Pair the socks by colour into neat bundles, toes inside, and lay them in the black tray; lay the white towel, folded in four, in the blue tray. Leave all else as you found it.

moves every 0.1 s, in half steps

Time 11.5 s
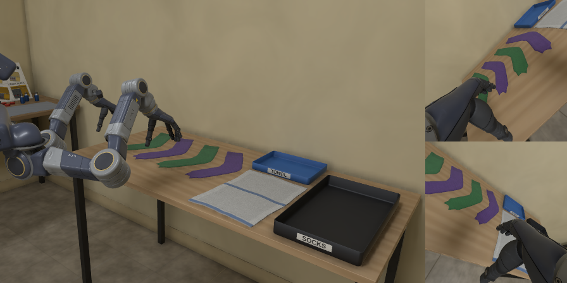C519 R453611585500600500574500568096t515488623i521606624m504606625r487607622l472604602e427607505 L391618647500600500426500432096t515512623i521394624m504394625r487393622l472396602e353616575

R496498499 L498498500
R498494500 L496496499
R498486502e500488502 L496486501e500488502
R496474501e500476500 L496474501e500476500
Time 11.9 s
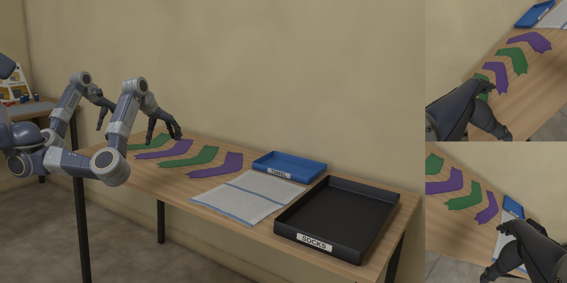C519 R453609585500600500574500568096t515488623i521606624m504606625r487607622l472604602e427606505 L391616647500600500426500432096t515512623i521394624m504394625r487393622l472396602e353615576

R496462499e500466500 L498464500e500464500
R496454499e502460502 L496456499e502460502
R498448500e501454504 L498448500e501454504
R498450502e502454502 L498450502e502452502
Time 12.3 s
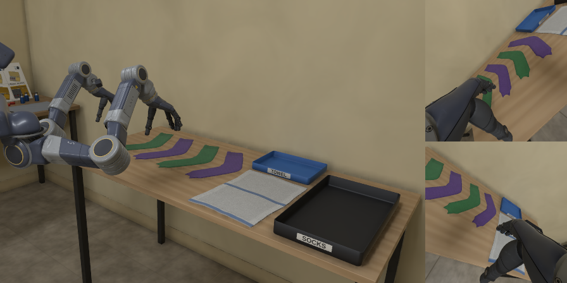C519 R453599585500600500574500568096t515488623i521606624m504606625r487607622l472604602e427597505 L391606647500600500426500432096t515512623i521394624m504394625r487393622l472396602e353606576

R496452501e500454502 L496454501e500456502
R496458499e500460500 L496460499e500460500
R498460500e500462500 L498460500e500462502
R498458500e500460500 L498458500e500458502
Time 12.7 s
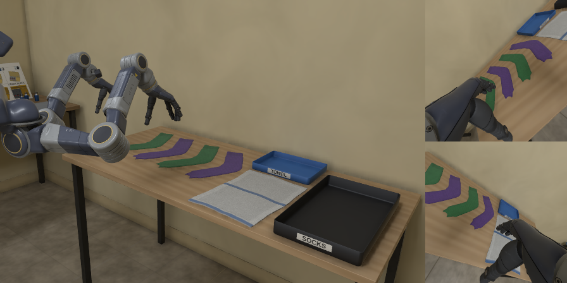C519 R453590585500600500574500568096t515488623i521606624m504606625r487607622l472604602e427587505 L391597647500600500426500432096t515512623i521394624m504394625r487393622l472396602e353597576

R496454501e502456502 L496454501e502456502
R496454501e500456500 L496454501e500456502
R496452499e500456502 L496454499e500456502
R496458499e500462500 L498460500e500462502
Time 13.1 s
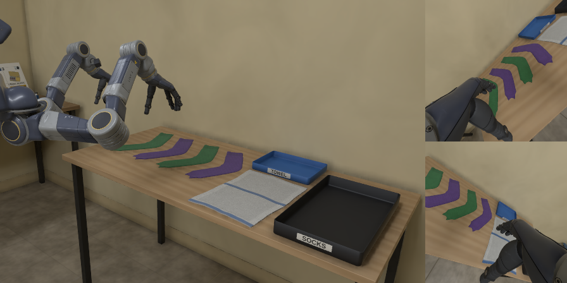C519 R453580585500600500574500568096t515488623i521606624m504606625r487607622l472604602e427577505 L391587647500600500426500432096t515512623i521394624m504394625r487393622l472396602e353587576

R496460499e502464502 L498460500e500462500
R498456500e502458502 L496456501e500456500
R498454502e500456500 L496456499e500456500
R496458501e500460500 L496460499e500460500
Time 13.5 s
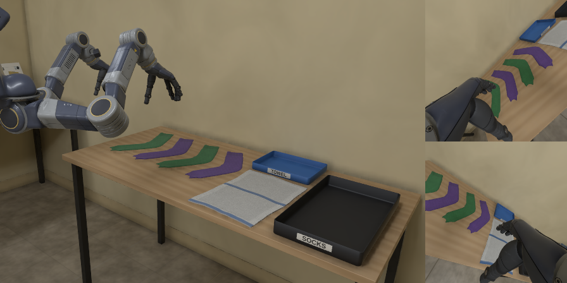C519 R453571585500600500574500568096t515488623i521606624m504606625r487607622l472604602e427568505 L391578646500600500426500432096t515512623i521394624m504394625r487393622l472396602e353578576

R496468499e500468498 L496468499e500466500
R496478499e500476498 L498478502e498476498
L498490502
hold
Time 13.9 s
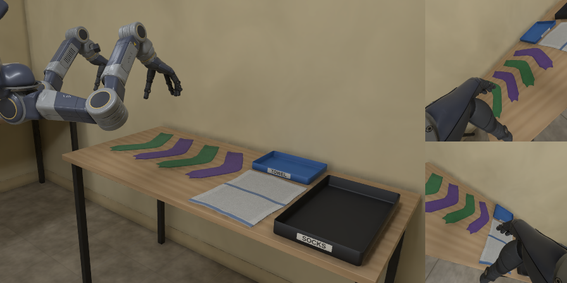C519 R453568585500600500574500568096t515488623i521606624m504606625r487607622l472604602e427563505 L391575647500600500426500432096t515512623i521394624m504394625r487393622l472396602e353572575

hold
hold
hold
hold
L496498499 B504499502
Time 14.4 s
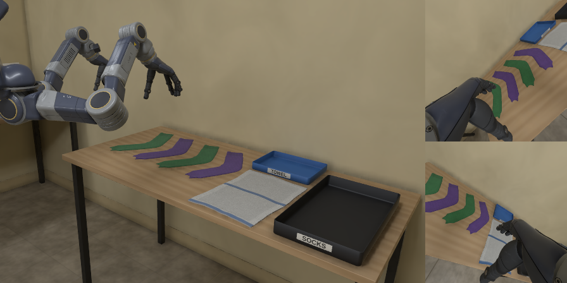C519 R453568585500600500574500568096t515488623i521606624m504606625r487607622l472604602e427563505 L391574647500600500426500432096t515512623i521394624m504394625r487393622l472396602e353572576

B512496507
B520493512
R505502505 B528490517
B536488521
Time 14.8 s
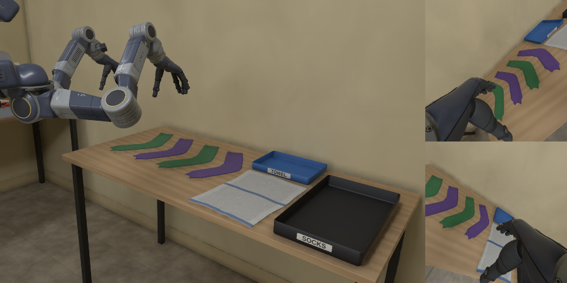C519 R461568595500600500571500571096t515488623i521606624m504606625r487607622l472604602e436563512 L396574654500600500429500429096t515512623i521394624m504394625r487393622l472396602e360572581

B542486524
B547485527
B551484530
B554483532
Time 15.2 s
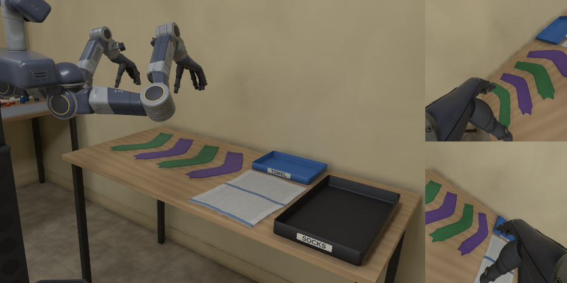C519 R477568618500600500564500576096t515488623i521606624m504606625r487607622l472604602e458563532 L407574671500600500436500424096t515512623i521394624m504394625r487393622l472396602e377572594

B556483533
B557483534
B556483533
B554483532
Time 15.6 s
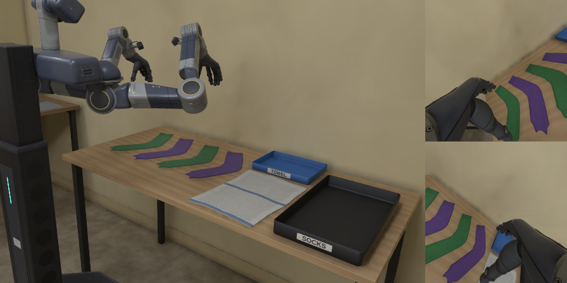C519 R493568647499600500556500583096t515488623i521606624m504606625r487607622l472604602e482563559 L418575693500600500444500417096t515512623i521394624m504394625r487393622l472396602e395572612

B551484530
B546485527
B540486523
B534488520
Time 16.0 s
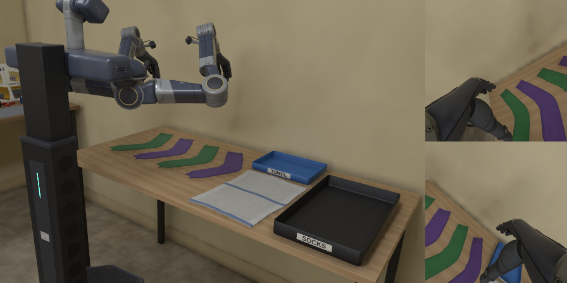C519 R503568670499600500550500587096t515488623i521606624m504606625r487607622l472604602e500563583 L425575710500600500450500413096t515512623i521394624m504394625r487393622l472396602e409572629

B527491516
B519494512
B511497507
hold
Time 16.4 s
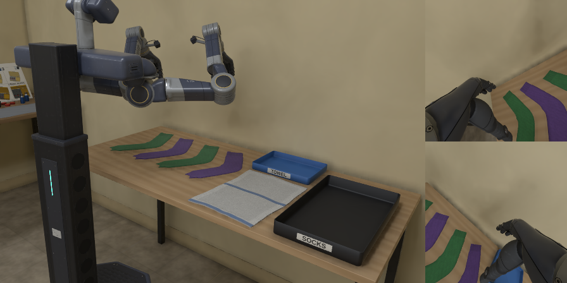C519 R507568679499600500547500588096t515488623i521606624m504606625r487607622l472604602e508563594 L427575717500600500453500412096t515512623i521394624m504394625r487393622l472396602e415572637

hold
hold
hold
hold
